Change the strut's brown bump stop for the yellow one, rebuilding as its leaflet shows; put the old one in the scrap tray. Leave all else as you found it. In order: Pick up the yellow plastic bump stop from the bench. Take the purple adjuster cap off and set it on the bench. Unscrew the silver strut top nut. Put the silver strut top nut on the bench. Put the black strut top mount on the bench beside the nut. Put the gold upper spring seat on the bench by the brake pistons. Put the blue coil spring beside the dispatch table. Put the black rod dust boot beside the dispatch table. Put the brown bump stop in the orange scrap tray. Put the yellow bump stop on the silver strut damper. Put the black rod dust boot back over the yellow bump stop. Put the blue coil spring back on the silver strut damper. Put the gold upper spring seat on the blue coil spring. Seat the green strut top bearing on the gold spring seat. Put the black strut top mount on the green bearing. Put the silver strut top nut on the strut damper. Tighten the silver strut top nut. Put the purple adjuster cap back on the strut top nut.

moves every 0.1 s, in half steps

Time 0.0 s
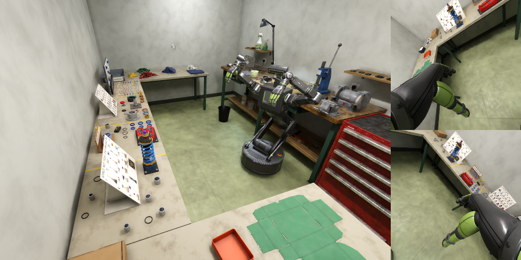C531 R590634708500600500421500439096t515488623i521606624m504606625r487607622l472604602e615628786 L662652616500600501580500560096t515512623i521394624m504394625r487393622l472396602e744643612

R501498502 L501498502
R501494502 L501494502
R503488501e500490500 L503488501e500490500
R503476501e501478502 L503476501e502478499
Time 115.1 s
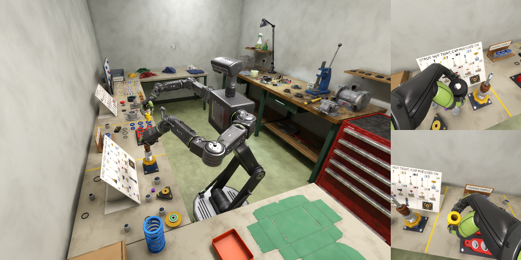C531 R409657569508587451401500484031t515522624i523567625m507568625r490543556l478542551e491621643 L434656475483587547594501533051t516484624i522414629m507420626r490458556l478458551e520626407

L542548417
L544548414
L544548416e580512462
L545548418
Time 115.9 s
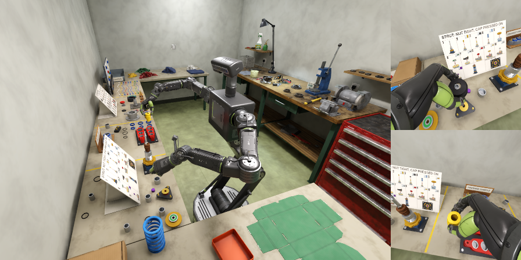C531 R409656569508587451401500484031t515522624i523567625m507568625r490543556l478542551e491621643 L453678439483587547594501533051t516484624i522414629m507420626r490458556l478458551e555633393

L542548417
L543548419501502497500
L544550416
L542548417500500500500
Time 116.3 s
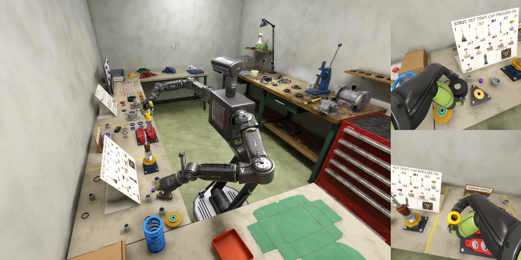C531 R409656569508587451401500484031t515522624i523567625m507568625r490543556l478542551e491621643 L462690420484587547594499533051t516484624i522414629m507420626r490458556l478458551e567633392

L543548419
L543548419
L543548419
L543548419
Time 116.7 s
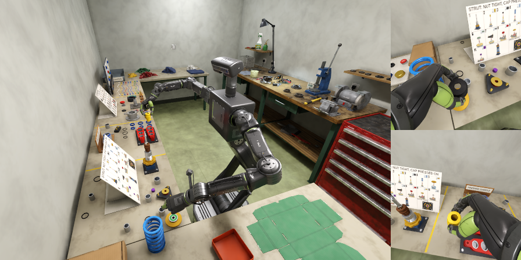C531 R410656569508587451401500484031t515522624i523567625m507568625r490543556l478542551e491621643 L472701402484587547594500533051t516484624i522414629m507420626r490458556l478458551e574635392

L543548419
L542550421
L540554426e493522503
L529562443e480530504
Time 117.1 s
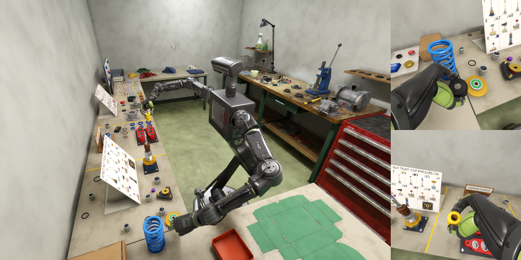C531 R410656569508587451401500484031t515522624i523567625m507568625r490543556l478542551e490621642 L481713384484587547594499534052t516484624i522414629m507420626r490458556l478458551e575639393

L520572462499502503500e472544507
L510568483e477548511
L504550494e483542511
L503528501
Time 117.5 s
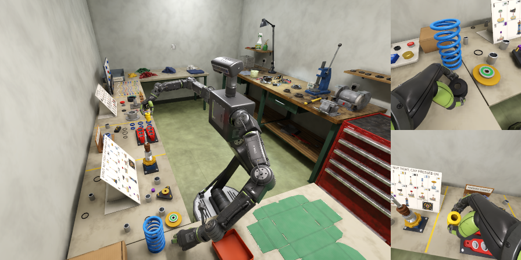C531 R409656568508587451401500484031t515522624i523567625m507568625r490543556l478542551e490621642 L484727378483587547594500533052t516484624i522414629m507420626r490458556l478458551e570648395

L501510502
hold
hold
L500498500500500500500
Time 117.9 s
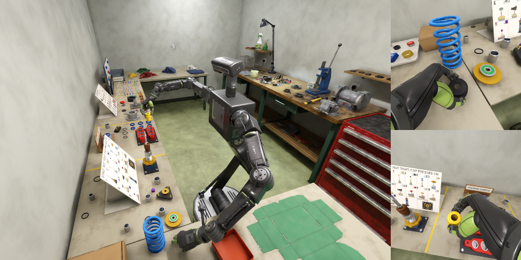C531 R410656569508587451401500484031t515522624i523567625m507568625r490543556l478542551e490621642 L484728378483587546594501533052t516485625i522414629m507421625r490458556l478458551e570649395

hold
hold
L503500501
Rt502521495i499489497m499490496
L501498502
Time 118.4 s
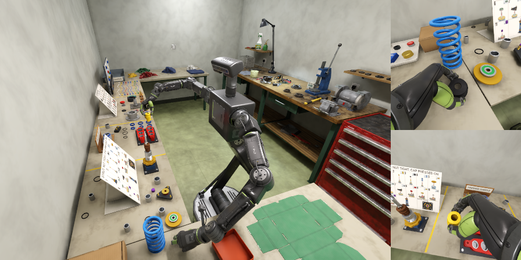C531 R410656569508587451401500484031t515522624i523567625m507568625r490543556l478542551e490621642 L484728378483587547594501533052t516485625i522414629m507421625r490458556l478458551e570649395

hold
hold
hold
Lt500489499i500497500m499510498
Lt500497500i500499500m500503500
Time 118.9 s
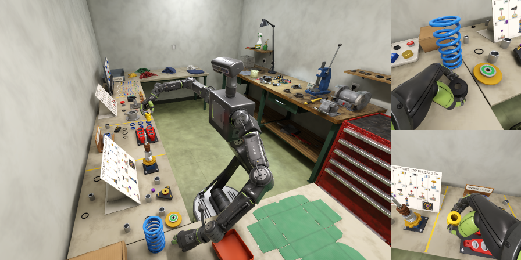C531 R410656569508587451401500484031t516522624i524567625m506568625r490543556l478542551e490621642 L483728378483587546594501533052t516485625i522413629m507421625r490458556l478458551e570649395

L502498499t500502500i500499500m500499500
Lt500502500m500497500
Lt500502500i500502500m500498500
Li500505500
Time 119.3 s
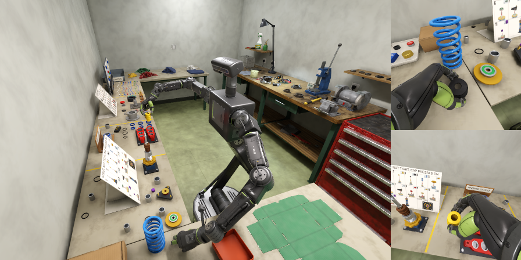C531 R409656569508587451401500484031t516522624i524567625m506568625r490543556l478542551e490621642 L483728378483587547594501533056t516488625i522415629m507418626r490458556l478458551e570649395

Lt500502500i500506500m500499500
L503500503t499507500i501499499m500494500r500502503l500501501
L503502503502500499500i501496498r500502506l501502505
Li501496497l500502504
L502492499l501501506
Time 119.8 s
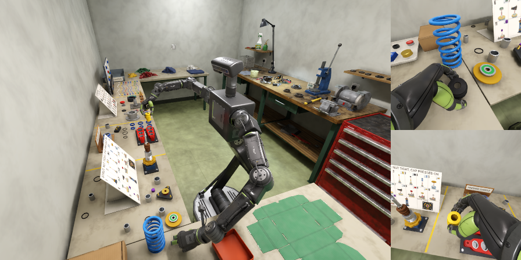C531 R410656569508587451401500484031t516522624i524567625m506568625r490543556l478542551e490621642 L484729378483586547594500533065t516494625i523415627m507413626r490460561l478460554e570650395

Rt500521495 L506474489r500500502
L509452479r500500502l501500504
L506434483i500499500r500500502l500500502
L496428501r500500502
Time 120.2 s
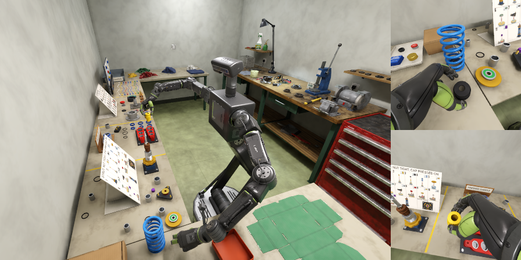C531 R409656569508587451401500484031t515521624i524567625m506568625r490543556l478542551e491621643 L485720375483587547594500533066t515494625i523414626m507412626r490460564l479460559e572645394

L481442540i500499500r500500502
L466458571499500498500r500500502
L458464585
L457464588
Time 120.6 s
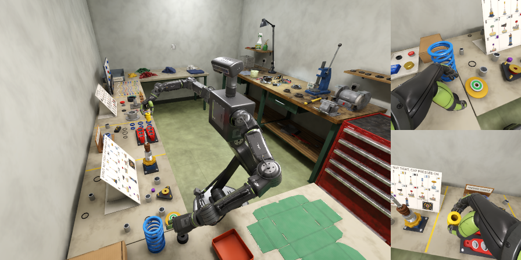C531 R410656569508587451401500484031t515521624i524567625m506568625r490543556l478542551e490621642 L478709388484587547594500533067t515495625i523413626m507412626r490460566l479460559e575639393

L457466588e483484496
L459466587
L458464590
L458466590
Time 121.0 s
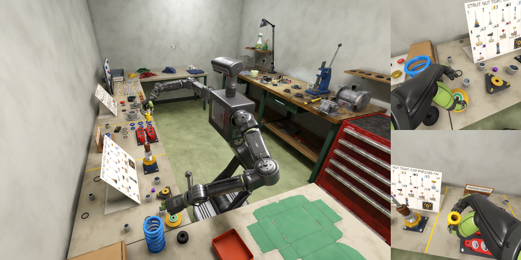C531 R409656569508587451401500484031t515521624i524567625m506568625r490543556l478542551e490621642 L468702407484587547595500533067t515495625i523413626m507412626r490460566l479460559e571636392

L457466588500498500500
L458466585
L457466588
L457464588
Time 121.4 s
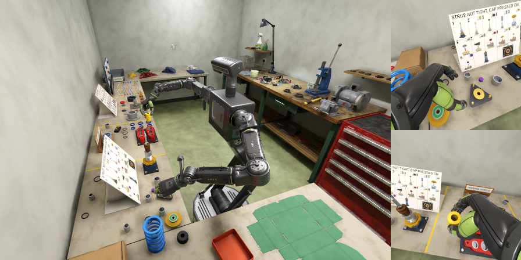C531 R409656569508587451401500484031t515521624i524567625m506568625r490543556l478542551e490621642 L458695427484587547594500533067t515495625i523413626m507412626r490460566l479460559e561637392

L457464588e437506510
L457464588e432504514
L458466590e426510520
L459466587e424510526
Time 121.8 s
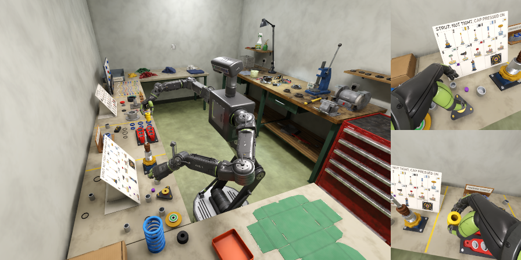C531 R409656569508587451401500484031t515521624i524567625m506568625r490543556l478542551e491621643 L448687447484587547594500533067t515495625i523413626m507412626r490460566l479460559e546639395

L459466587e425504527
L459464587499500503500
L459466587
Rt502521495 L458464585
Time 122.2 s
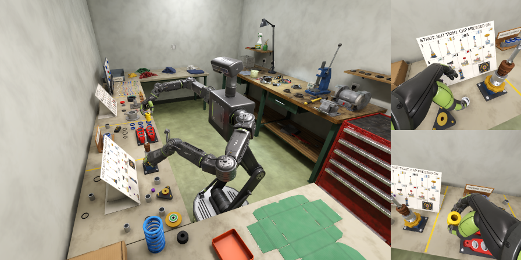C531 R409657569508587451401500484031t515521624i524567625m506568625r490543556l478542551e491621643 L438680466484587547594500533067t515495625i523413626m507412626r490460566l479460559e529640403

L459466587
L461466586e425486555
L459464587
L460470584
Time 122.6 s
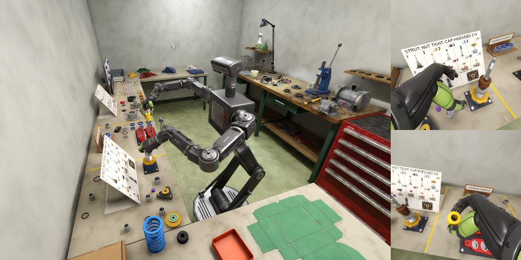C531 R409657569508587451401500484031t515521624i524567625m506568625r490543556l478542551e491621643 L428673486484587547594500533067t515495625i523413626m507412626r490460566l479460559e512637415

L463484581
L470500572
L478524554e468510549
L487544537
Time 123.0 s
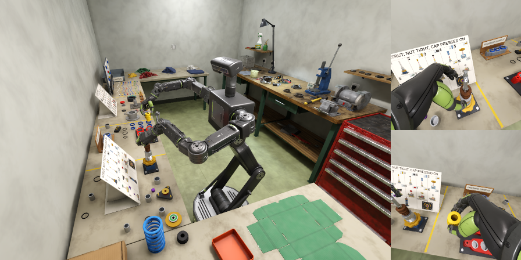C531 R409657569508587451401500484031t515521624i524567625m506568625r490543556l478542551e491621643 L420674502484587547595500533067t515495625i523413626m507412626r490460566l479460559e502638428

L493544526
L497534519
L499516509
L503504501
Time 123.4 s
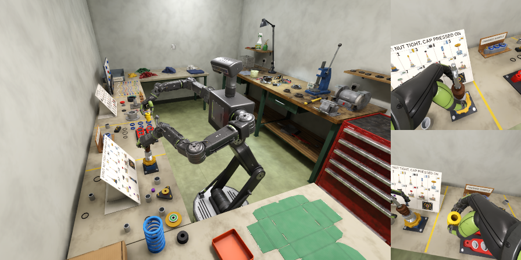C531 R409656569508587451401500484031t515521624i524567625m506568625r490543556l478542551e491621643 L418681506484587547595500533067t515495625i523413626m507412626r490460566l479460559e500642432

hold
hold
Lt500497500i500504500m500505500
hold
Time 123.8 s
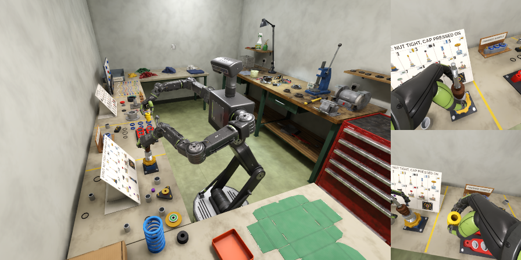C531 R409656569508587451401500484031t515521624i524567625m506568625r490543556l478542551e491621643 L419682506484587547594500533063t515493625i523415626m507415626r490460566l479460559e500643432

Lt500497500m500505500
Lt500497500i500504500m500505500
Lt499497500i500504500m500506500
Lt499497500i500504500m500506500
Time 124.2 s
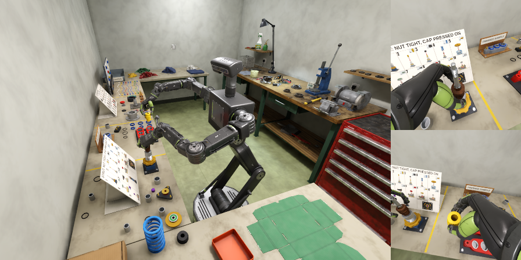C531 R409657569508587451401500484031t515521624i524567625m506568625r490543556l478542551e491621643 L418682506484587547594500533054t515490625i523420626m506422626r490460566l479460559e500643432

Lt500497500i500505500m500506500
Lt500497500i500505500m500506500
Lt500496500i500506500m500506500
Lt500496500i500506500m500506500
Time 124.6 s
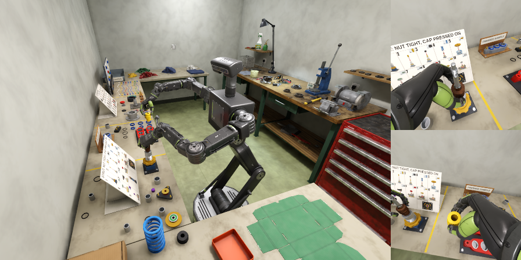C531 R409657569508587451401500484031t515521624i524567625m506568625r490543556l478542551e491621643 L418682506484587547594500533043t515486625i523426626m506429626r490460566l479460559e500643432

Lt500496500i500506500m500506500
Lt500495500i500506500m500506500
Lt500494499i500506499m500501499
Lt500494500i500506500
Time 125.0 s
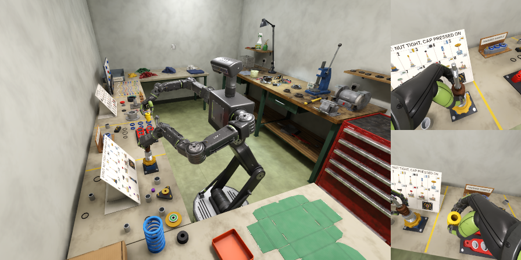C531 R409657569508587451401500484031t515521624i524567625m506568625r490543556l478542551e491621643 L418682506483587547594500533034t515481625i524432626m507431626r490460566l479460559e500643432

Lt500498500i500502500m500504499
Lt501491499i499505499m500509498r500500499l500500499
Lt501483496i499509497m499512496r500500497l500500497
Lt502479495i499512496m499513495l501500497
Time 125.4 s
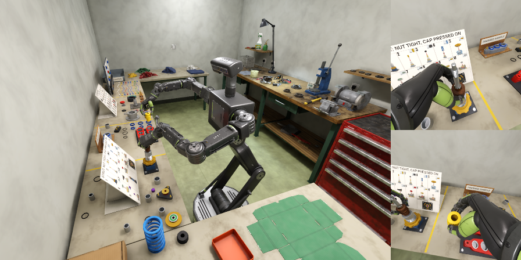C531 R409657569508587451401500484031t515521624i524567625m506568625r490543556l478542551e491621643 L418682506483587547594500533032t515480625i524433626m506433626r490460564l478460557e500643432

L504490500i499511497r500500497
L504470500r500500497l501499498
L504446500l500500498
L504426500r500500497l500500498e490458502
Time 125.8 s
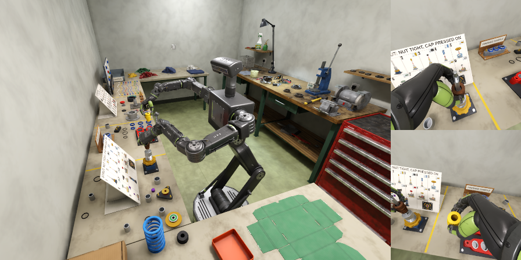C531 R409657569508587451401500484031t515521624i524567625m506568625r490543556l478542551e491621643 L418674506483587547594500533031t515479624i524433626m506433626r490460561l479460555e500640432

L504412500r500500497l500500498e490450502
L504406500e491450504
L504410500r500499498l500499498e491450506
Rt503521495i498489497m501491497 L504408499
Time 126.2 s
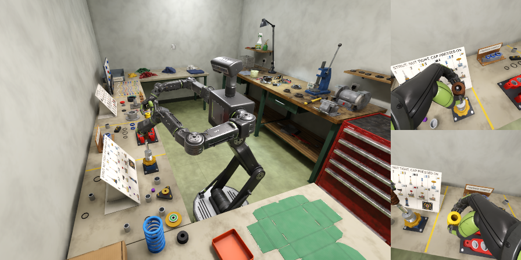C531 R409656569508587451401500484031t515521624i524567625m506568625r490543556l478542551e491621643 L419654506483587547594500533031t515480625i524433626m506433625r490460558l479459552e498629432

L503410497
L503412497m500511496r499499499l500499499
L503416497
L504424499
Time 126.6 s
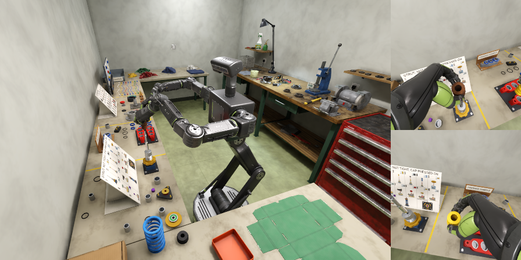C531 R409657569508587451401500484031t516521624i523567625m507568625r490543556l478542551e491621643 L419636506483587547594500533031t515480625i524433625m507433625r490459557l478458551e497619434

L510440492r500499499e501464504
L526472468e517484472
L545504446
L558524430
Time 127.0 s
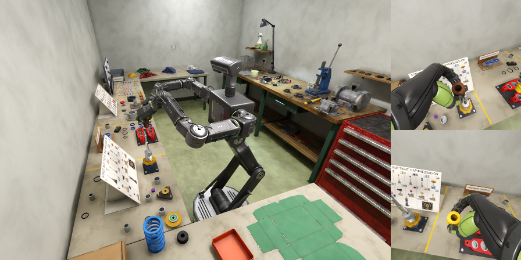C531 R409657569508587451401500484031t516521624i523567625m507568625r490543556l478542551e491621643 L425632498483587547594501533031t515480625i524433625m507433625r490458556l478458551e501616428

L564532423
L564536423
Rt501521495 L564536423e565528431
L566536422e578522431
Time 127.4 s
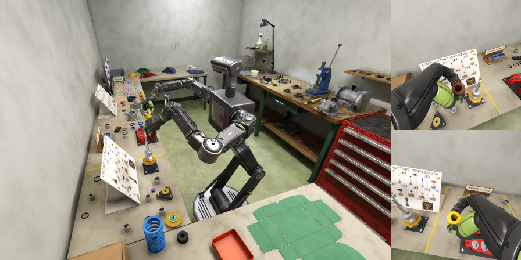C531 R409656569508587451401500484031t516521624i523567625m507568625r490543556l478542551e491621643 L439640481483587547594501533031t515480625i524433625m507433625r490458556l478458551e515623411

L566534422
L566536422
L564534423
L566536422
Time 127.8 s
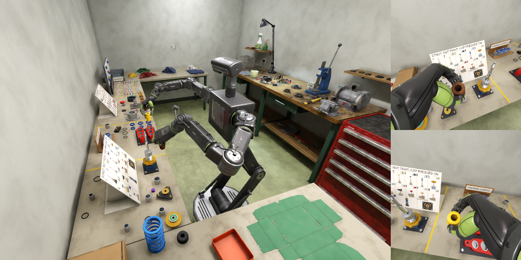C531 R409656569508587451401500484031t516521624i523567625m507568625r490543556l478542551e491621643 L454649464483587547594501533031t515480625i524433625m507433625r490458556l478458551e535628398

L566536422
L566534422
L564534423
L564534423
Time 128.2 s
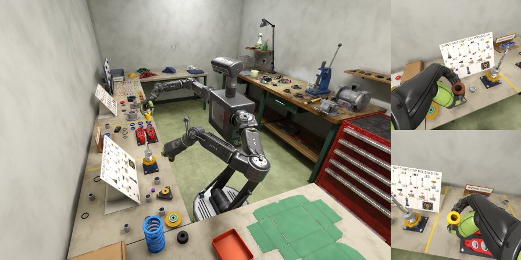C531 R410656569508587451401500484031t516521624i523567625m507568625r490543556l478542551e491621643 L468657448483587547594501533031t515480625i524433625m507433625r490458556l478458551e560630392

L566536422m499510497r500499499
L566536422
L565534425501500497500
L564534423
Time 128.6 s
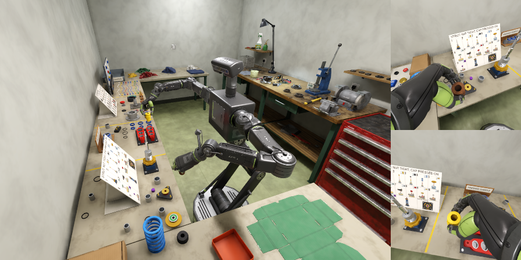C531 R410656569508587451401500484031t516521624i523567625m507568625r490543556l478542551e490621642 L482665431484587547594500533031t515480625i524433626m506433626r490457556l478458551e584626393

L564536423
L565536425
L565534425
L565534425500502500500e553482524
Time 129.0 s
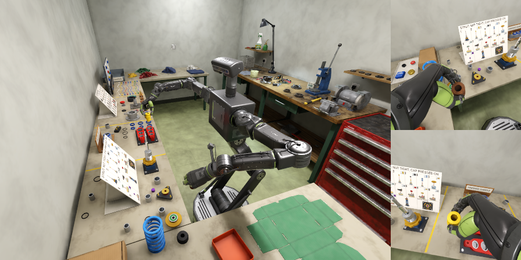C531 R410656569508587451401500484031t516521624i523567625m507568625r490543556l478542551e490621642 L497673414483587547594500534031t515480625i524433626m506433626r490457556l478458551e601619399

L565536425
L563534426
Rt500521495 L565536425
L563534426
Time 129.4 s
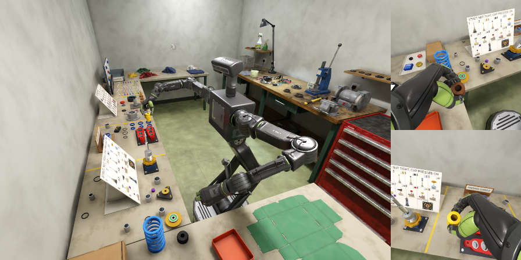C531 R410656569508587451401500484031t515521624i523567625m507568625r490543556l478542551e490621642 L511681397484587547594500534031t515480625i524433626m506433626r490457556l478458551e609617403

L564534423
L563534426
L563534426
L563536426
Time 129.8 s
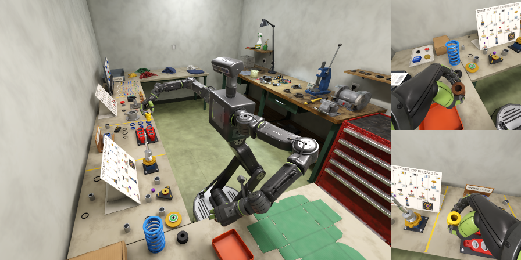C531 R410656569508587451401500484031t515521624i523567625m507568625r490543556l478542551e490621642 L525689380484587547594500533031t515480625i524433626m506433626r490457556l478458551e612619405

L561536426
L555538433
L544542448
L525548471
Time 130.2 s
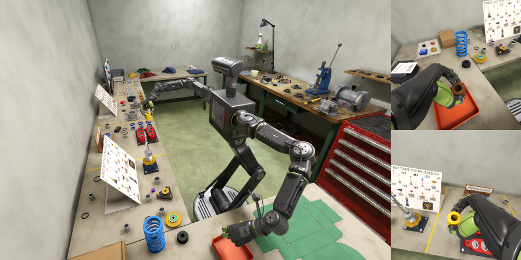C531 R410656569508587451401500484031t515521624i523567625m507568625r490543556l478542551e490621642 L536699366484587547594500533031t515480625i524433626m506433626r490457556l478458551e608622402

L510544487498500501500
L503524497t500480495i498511497m500510497
Rt503521495m499491497 L502506499
hold
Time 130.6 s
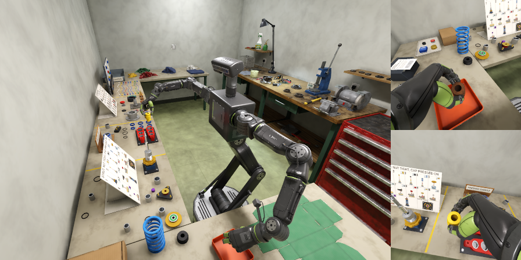C531 R410656569508587451401500484031t515521624i523567625m507568625r490543556l478542551e490621642 L537704365483587547594500533031t514480624i524434625m506433626r490457556l478458551e605624400

hold
hold
hold
L500498504
L498498505
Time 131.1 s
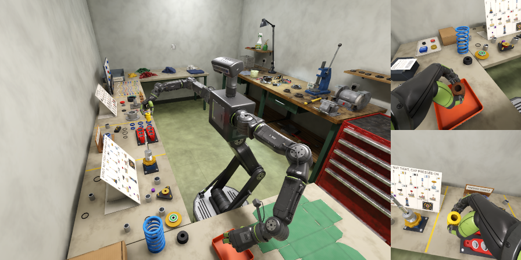C531 R410656569508587451401500484031t516521624i523567625m507568625r490543556l478542551e490621642 L537704366484587547594500533031t514480624i524434625m506433626r490457556l478458551e605624400

hold
hold
Lt503480495
Re501500502 Le503510503
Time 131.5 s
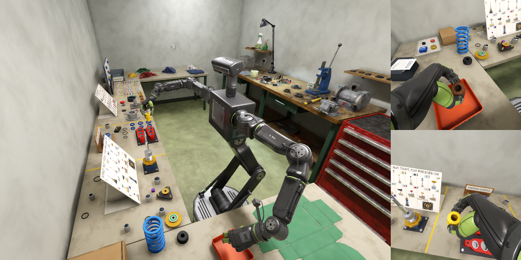C531 R410656569508587451401500484031t516521624i523567625m507568625r490543556l478542551e490621642 L537704366484587546594500533031t515480624i524434625m506433626r490457556l478458551e605624400

Le506516504
Le509520507
Le509518505
Le509518507
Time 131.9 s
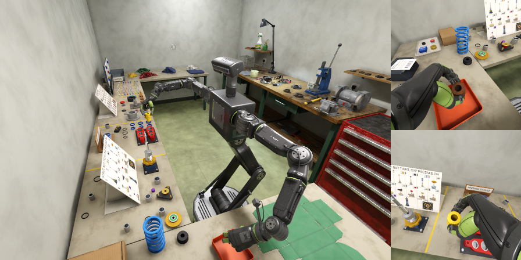C531 R410656569508587451401500484031t516521624i523567625m507568625r490543556l478542551e490621642 L537704366484587547594500533031t515480624i524434625m506433626r490457556l478458551e607627402

L503498501e509524505
Le509526507
Rt501521495 Le510528509
Le507528508
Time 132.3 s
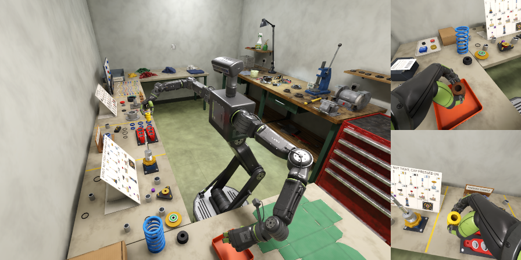C531 R410656569508587451401500484031t516521624i523567625m507568625r490543556l478542551e490620642 L537704366483587547594500533031t515480624i524434625m506433626r490457556l478458551e609633404

Le508530510
Le506532509
Le504536509
Le504536511
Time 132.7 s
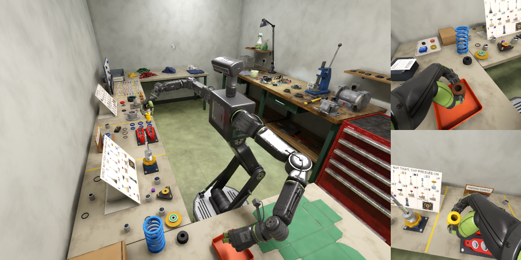C531 R410656569508587451401500484031t515521624i523567625m507568625r490543556l478542551e490620642 L537704366483587547594500533031t515480624i524434625m506433626r490457556l478458551e610640406

Le502538510
Lt501479495e501538513
Le496540512
L506508493e490534506
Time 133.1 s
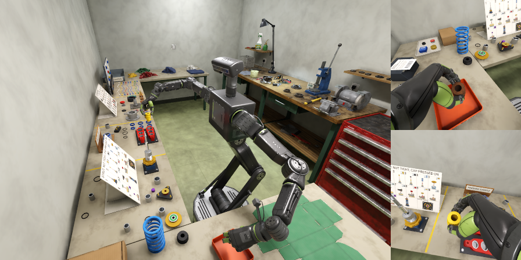C531 R410656569508587451401500484031t515521624i523567625m507568625r490543556l478542551e490621642 L537704366483587547594500533031t515480624i524434625m506433626r490457556l478458551e611648409

L513524478e479524495
L515540473e472528494
L510552483e464560508
L505554496e464572517
